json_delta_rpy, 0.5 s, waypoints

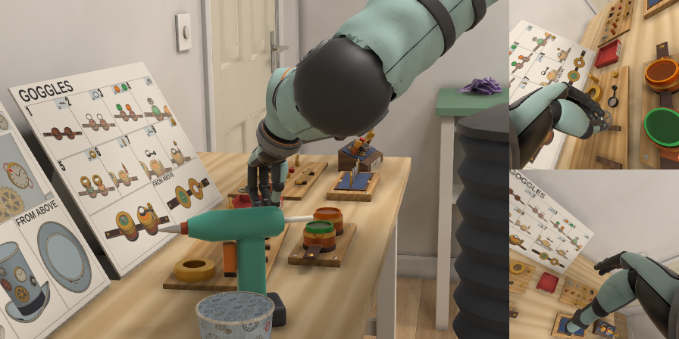R 406 2 406, 0 0 -100, 100 0 0, 81, tips 13 -10 103, 18 89 104, 3 90 105. L 402 206 72, 1 0 -100, -92 39 -1, 2, tips 13 -32 104, 20 -48 105, 5 -46 104. Camera -214 1082 374, 57 -79 -22, -81 -58 -3

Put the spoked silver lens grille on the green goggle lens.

{"right": {"position": {"x": -0.6, "y": -0.4, "z": 0.2}}, "left": {"position": {"x": -65.2, "y": -32.7, "z": 5.3}, "rotation": {"roll": 0.0, "pitch": 0.2, "yaw": 0.0}, "grip": 0.00, "thumb": {"thumb_x": 1.0, "thumb_y": -9.6, "thumb_z": -3.5}, "index": {"index_x": -1.0, "index_y": 6.7, "index_z": -2.1}, "middle": {"middle_x": 0.0, "middle_y": 4.6, "middle_z": -1.4}}}
